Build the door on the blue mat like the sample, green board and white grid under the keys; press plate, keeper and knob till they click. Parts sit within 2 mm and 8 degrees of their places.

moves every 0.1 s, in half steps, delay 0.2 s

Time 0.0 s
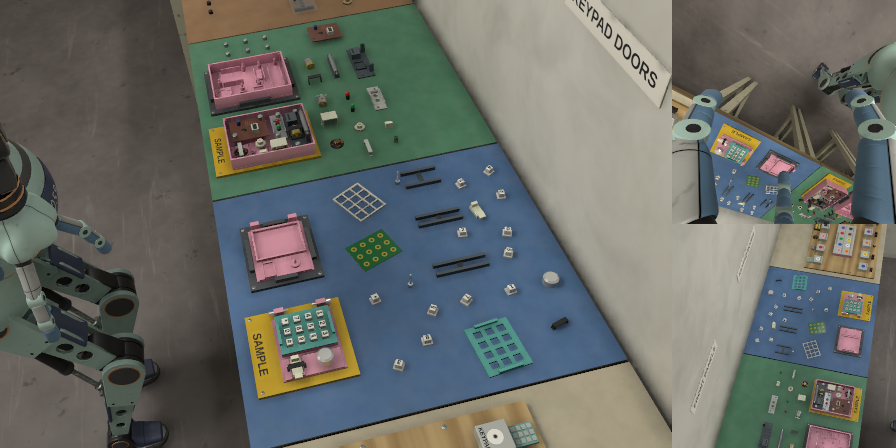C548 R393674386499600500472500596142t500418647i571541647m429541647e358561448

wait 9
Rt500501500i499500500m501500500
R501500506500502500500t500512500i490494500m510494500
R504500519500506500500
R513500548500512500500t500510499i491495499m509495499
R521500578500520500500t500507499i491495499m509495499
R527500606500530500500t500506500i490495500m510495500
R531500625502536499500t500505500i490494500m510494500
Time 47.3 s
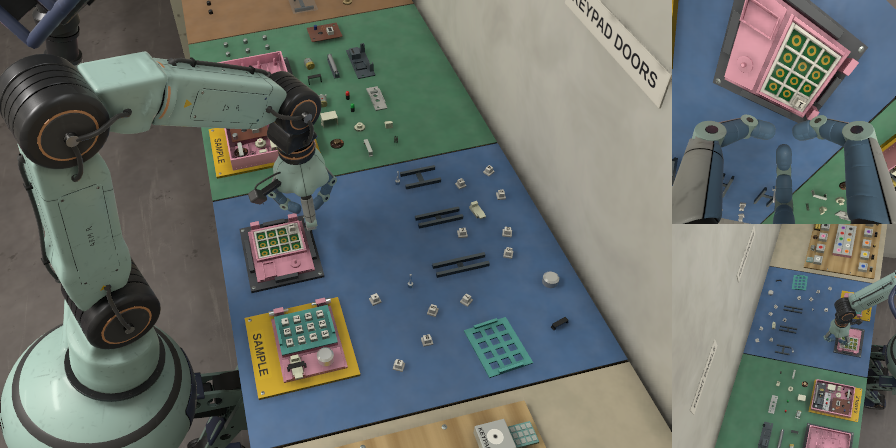C548 R476720454501600502481498598022t500481633i516510632m484509632e411619406

R626500492499510498500
R626500492497510499500
R622500494497508499500
R624502493499508498500
R622502494499508498500
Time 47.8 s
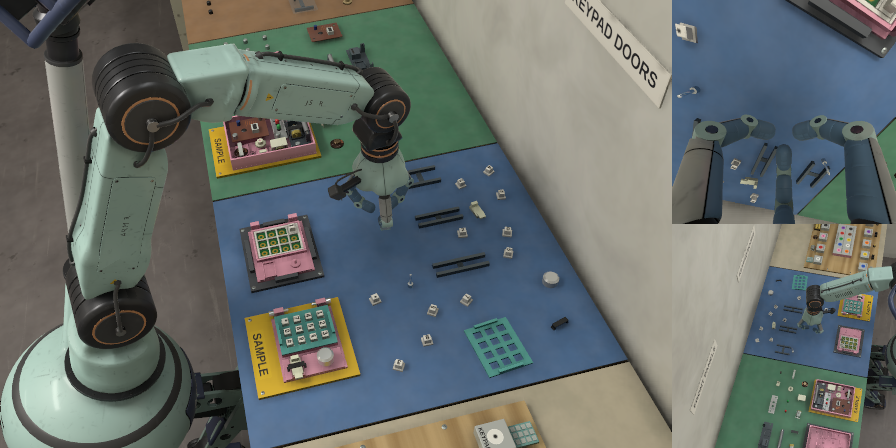C548 R509720452500600501489499599022t500481633i516510632m484509632e432625418

R615502493499508498500
R591504495499508498500
R567508497
R538518499
R516528500500502500500
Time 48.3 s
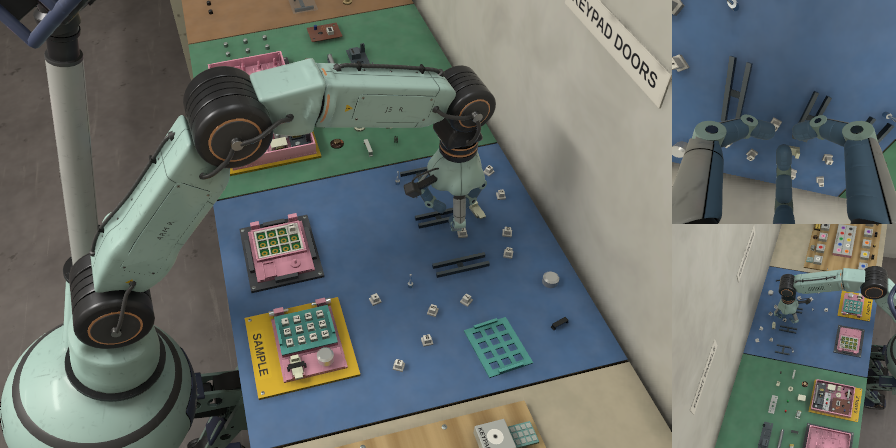C548 R538721450500600500496500600022t500481633i516510632m484509632e455639424

R504528500
R500522500
R498514501
R500504500
hold
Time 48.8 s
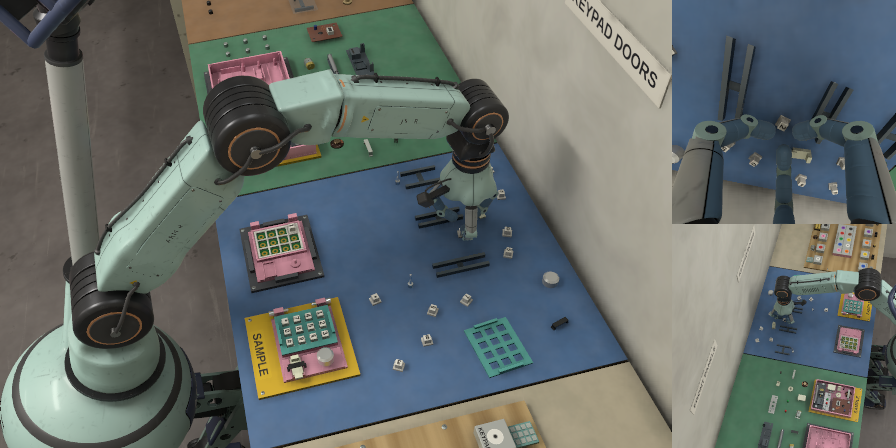C548 R541727450499600500497500600022t500481633i516510632m484509632e461644425

hold
R500508500499498498500
R500518500499496498500
R500518500
R502514499
R500508500
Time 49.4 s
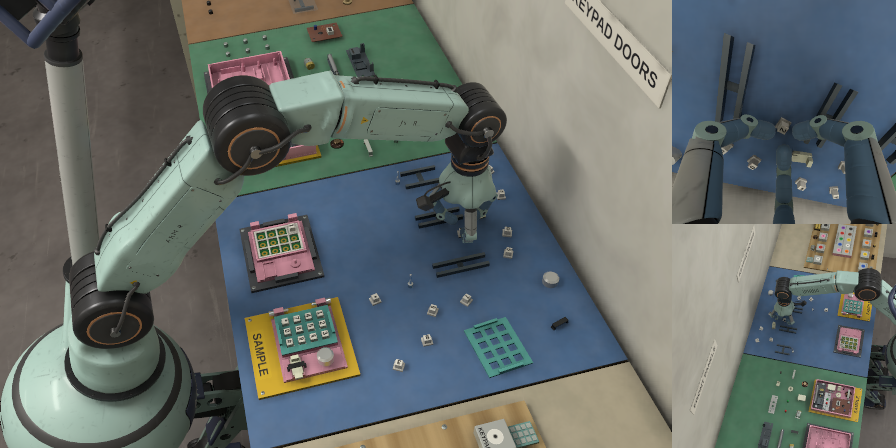C548 R542729450500600499496501600022t500481633i516510632m484509632e461644426

R500504500
hold
hold
Rt500505499i496497500m504498500
hold
Rt500505500m504498500
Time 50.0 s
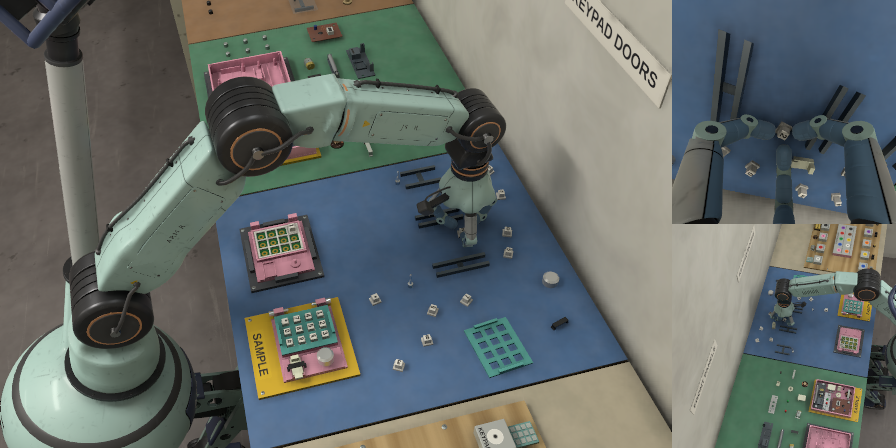C548 R542732450500600499495501600022t500481633i516510632m484509632e461645426

Rt500504500i496498500m504498500
Rt500504500i496498500m504498500
Rt500504500i496498500m504498500
Rt500504500i496498500m504497500
Rt500501499i498499498m502499498
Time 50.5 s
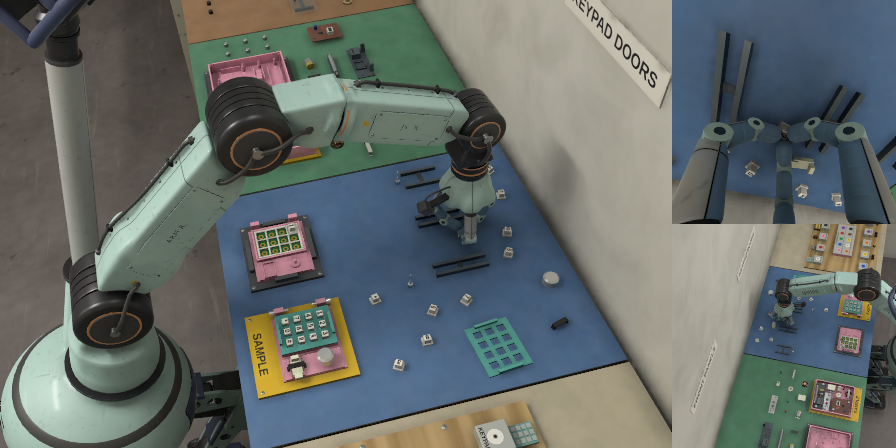C548 R542732450500600499495501600008t500488632i511506633m489506633e461645426

Rt500503497i495497496m505497496
Rt500505495i493496493m507495493
R500496500t500505496
R500486500
R497472499
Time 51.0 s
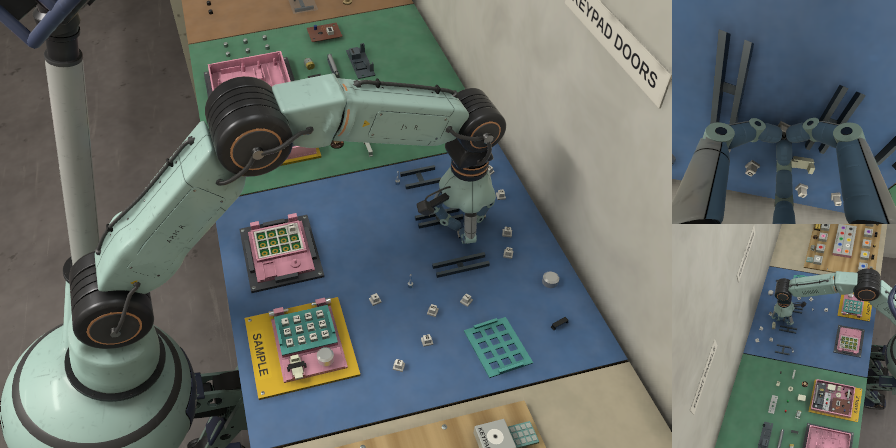C548 R542731450500600499495501600007t500489633i510506633m490506633e461645426

R497462499i493496495
R484460500500508500500
R463464500501520502500
R432476501501536502500
R400488501500554500500
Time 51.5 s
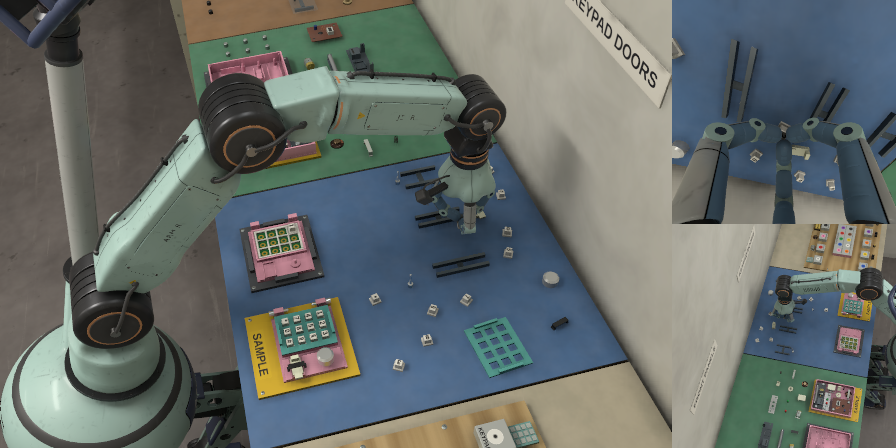C548 R540724450500600499498501600007t500488633i510506633m490506633e459642425

R378496499500566500500
R367498499501572502500
R364500498502574503500
R360500500500574504500
R360500500499574503500
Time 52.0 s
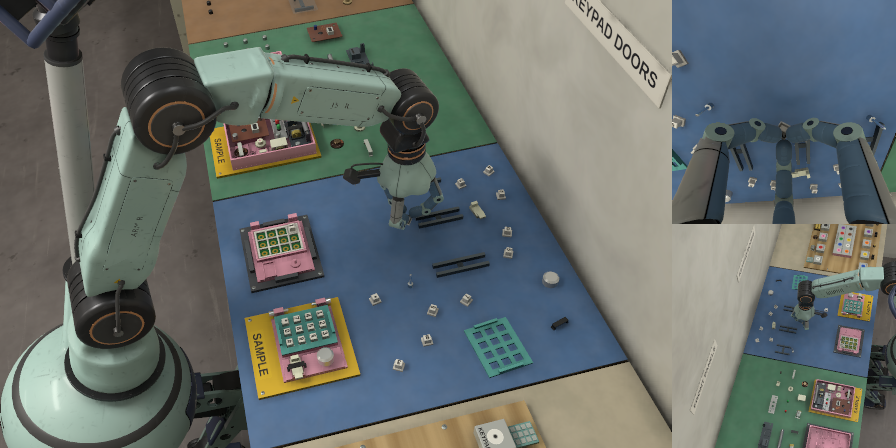C548 R513721450501600500547500588007t500488633i510506633m490506633e437627419

R367500499499572503500
R378500499502566503500
R402500500502554503500
R432504501499538503500
R464510502499520503500
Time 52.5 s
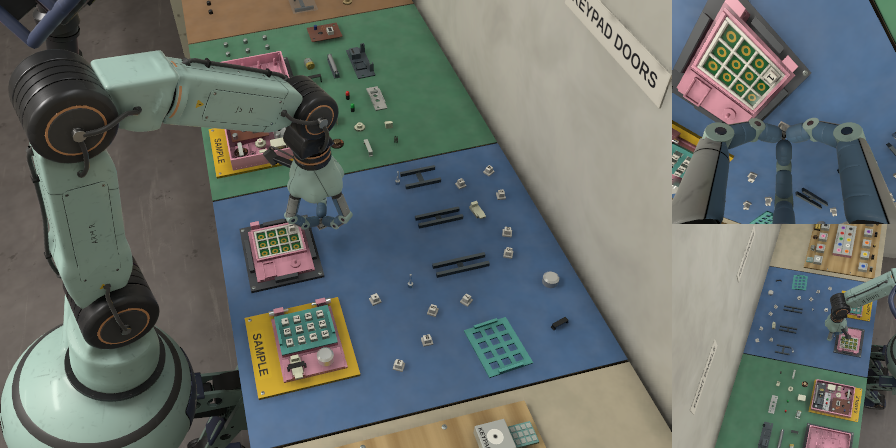C548 R477721450501600500592499540007t500488633i510506633m490506633e411619407

R487516501
R497518502501502502500
R500514500
R500508500
R500502500
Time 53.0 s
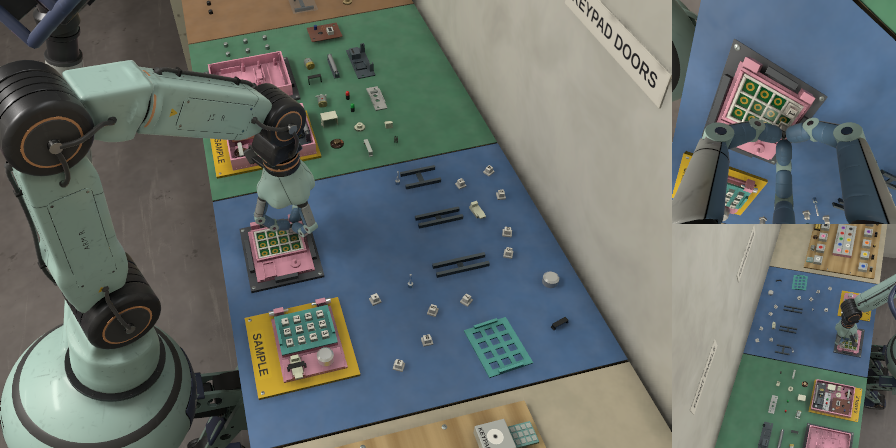C548 R467724450500600500597500522007t500488633i510506633m490506633e407619403

hold
hold
R502508499497500499500
R503514501495500496500
R501516502
